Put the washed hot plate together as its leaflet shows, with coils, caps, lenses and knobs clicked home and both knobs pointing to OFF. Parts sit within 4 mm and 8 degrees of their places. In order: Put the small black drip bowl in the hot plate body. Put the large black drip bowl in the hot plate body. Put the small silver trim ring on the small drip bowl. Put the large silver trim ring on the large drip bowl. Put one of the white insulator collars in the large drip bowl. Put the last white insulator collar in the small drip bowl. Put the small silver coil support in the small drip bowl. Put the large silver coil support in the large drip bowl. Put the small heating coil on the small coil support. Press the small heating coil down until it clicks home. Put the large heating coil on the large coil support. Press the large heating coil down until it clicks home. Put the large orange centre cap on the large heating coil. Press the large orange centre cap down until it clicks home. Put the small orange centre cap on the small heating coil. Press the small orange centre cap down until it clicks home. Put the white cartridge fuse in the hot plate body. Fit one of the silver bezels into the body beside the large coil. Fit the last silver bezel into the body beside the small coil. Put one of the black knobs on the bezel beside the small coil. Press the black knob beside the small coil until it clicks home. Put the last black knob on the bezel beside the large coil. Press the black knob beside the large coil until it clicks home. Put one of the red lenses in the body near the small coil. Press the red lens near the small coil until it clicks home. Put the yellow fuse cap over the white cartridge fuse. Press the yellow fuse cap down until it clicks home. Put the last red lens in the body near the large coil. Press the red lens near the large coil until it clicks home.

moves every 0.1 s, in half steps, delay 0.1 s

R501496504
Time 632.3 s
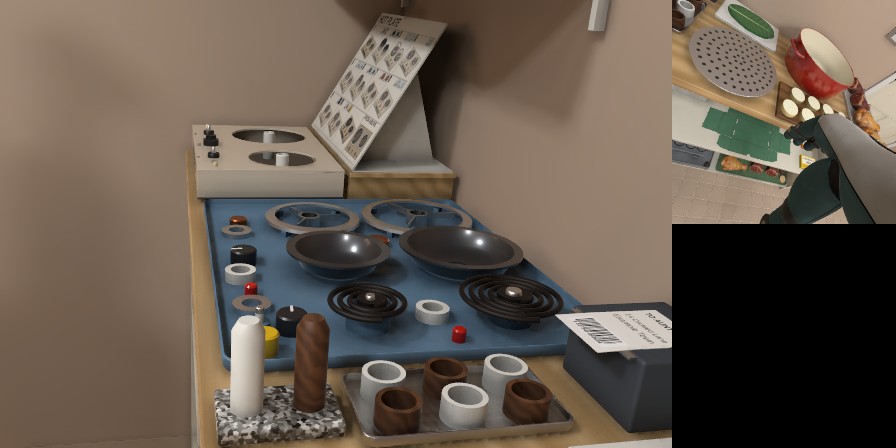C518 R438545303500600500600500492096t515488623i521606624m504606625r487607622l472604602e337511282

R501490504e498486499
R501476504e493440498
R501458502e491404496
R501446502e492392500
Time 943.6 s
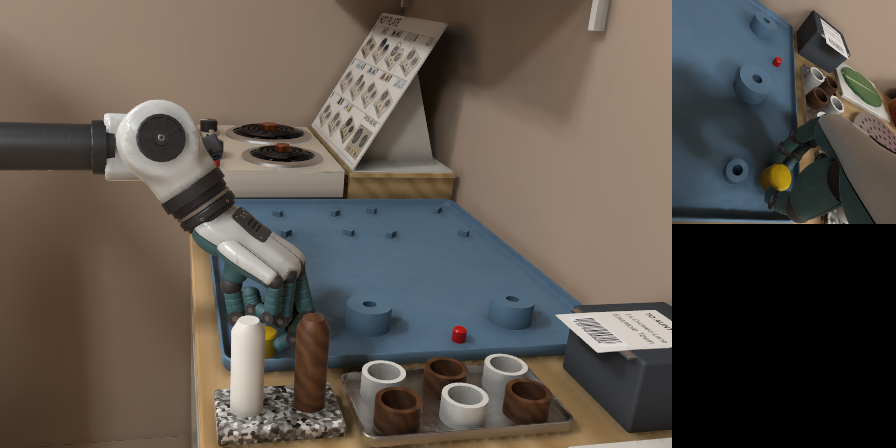C518 R486585414501600500599499486025t515524625i524564626m506565626r490540566l479539559e380534412

Rm500495498r500500497l501500497
Rt500509498r500500497
Rm500494498r500500497l501500497
Ri500495499r500500497
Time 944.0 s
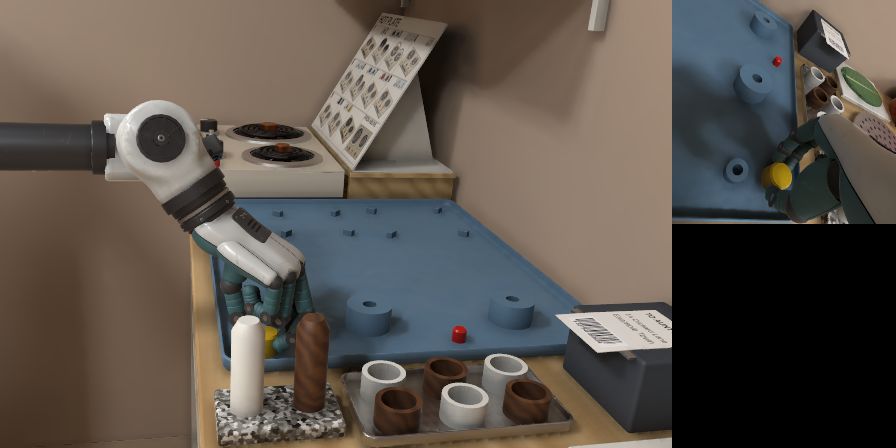C518 R486585414500600500599500486023t515527624i523565626m506565626r490540563l479539557e380534412

hold
Rr500501497l500500498
R496494501
R497480503i499496499r500501497l500501498
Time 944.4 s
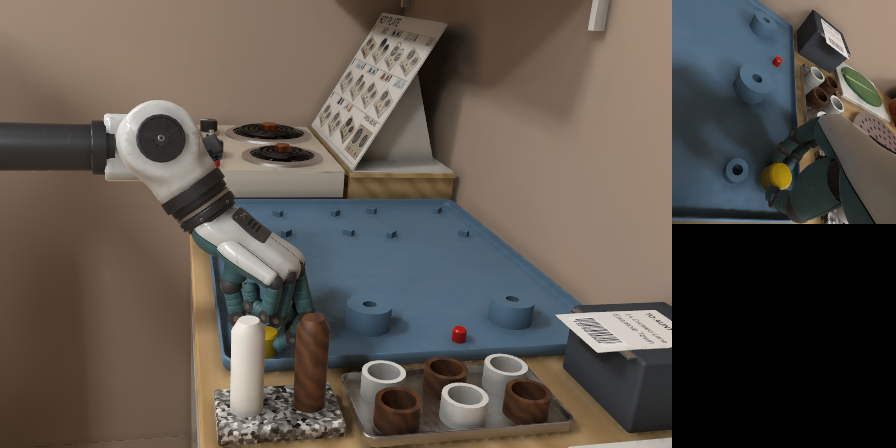C518 R486585414500600500599499486023t515527624i524564626m507564626r490540559l479539554e380534412

R496464507500498500500
R492452529500492500500
R486450556500486500500r500501499l500501499
R482456584500482500500
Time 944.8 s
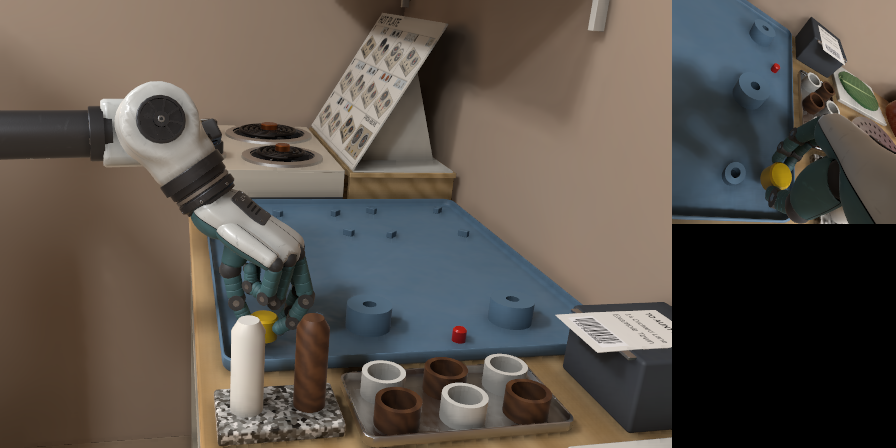C518 R484578419501600500600499491023t515527624i524564626m507564626r490541557l479540552e379532409

R480468599500480500500
R479478603500480500500r499501499l500501499
R481482595500482500500
R485486573500486500500
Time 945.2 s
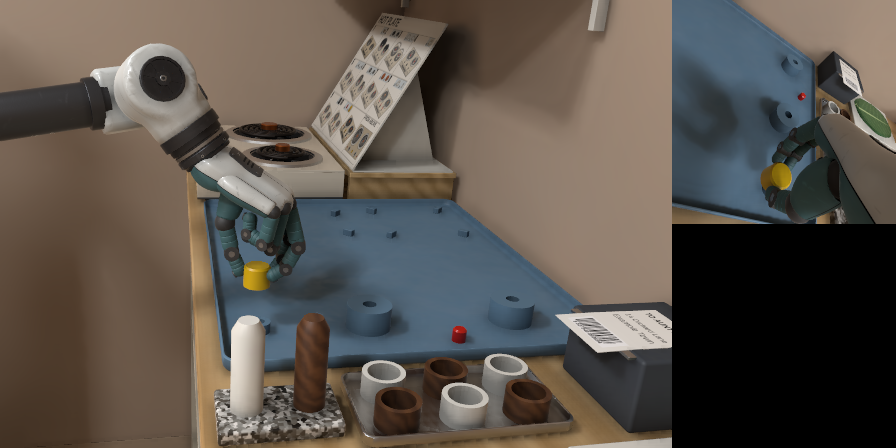C518 R481573436501600499600499502023t515527624i524564626m507564626r490542556l478542551e379537414

R490488553
R493492529502496499500
R495494512
hold
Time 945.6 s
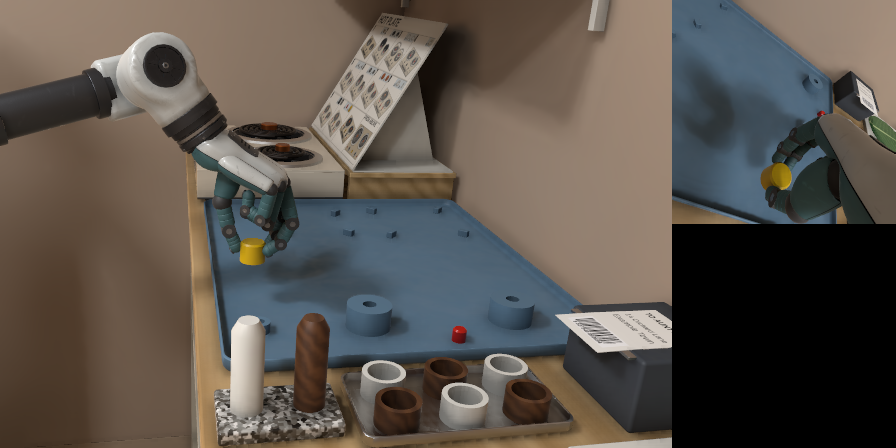C518 R479572445501600500600499508023t515527624i524564626m507564626r490542556l478542551e379539418

hold
hold
B501500504
B503499516
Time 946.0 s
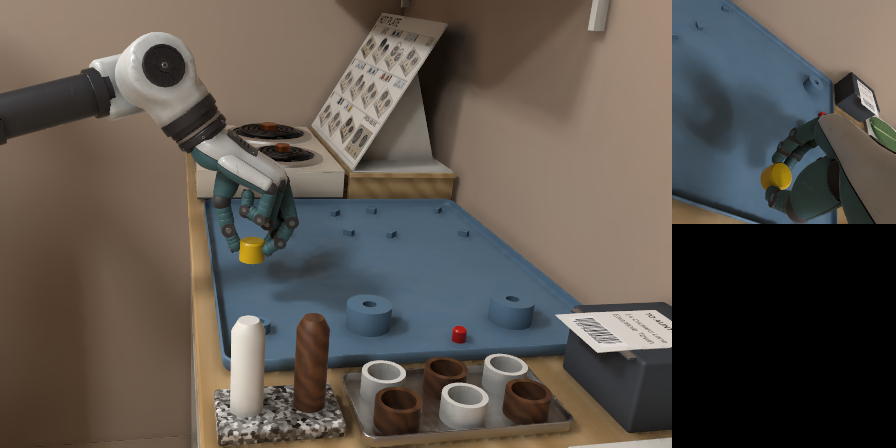C518 R479572446501600500600499508023t515527624i524564626m507564626r490542556l478542551e379539418

B506497533
B509496549
B511496558
B512496564
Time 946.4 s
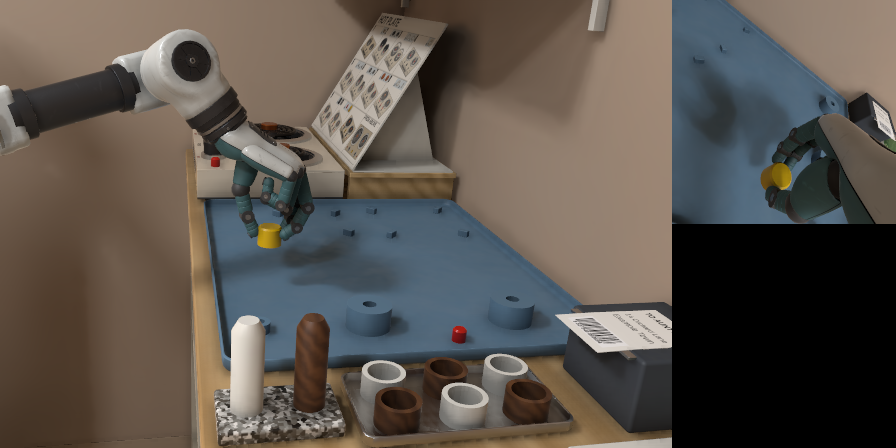C518 R486572466501600501598499519023t515527624i524564626m507564626r490542556l478542551e393539429

R499498504498500501500 B512496563
B511497557
B509497546
B506498532
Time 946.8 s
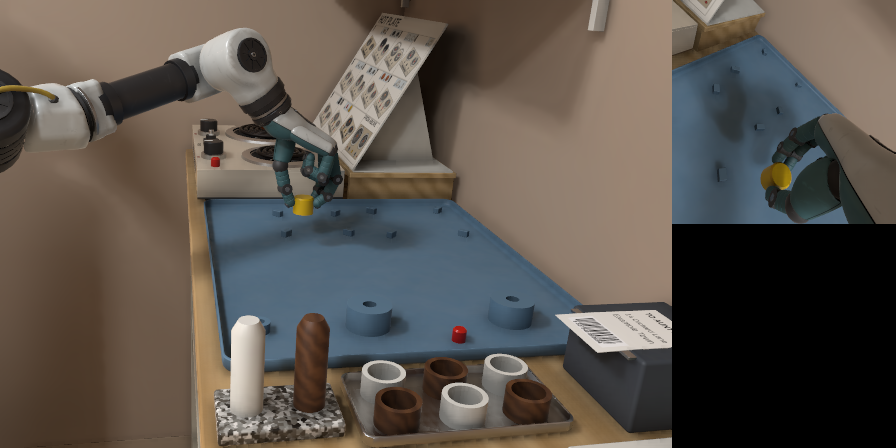C518 R493572502501600500593500537023t515527624i524564626m507564626r490542556l478542551e407539448

B502499515
hold
hold
hold
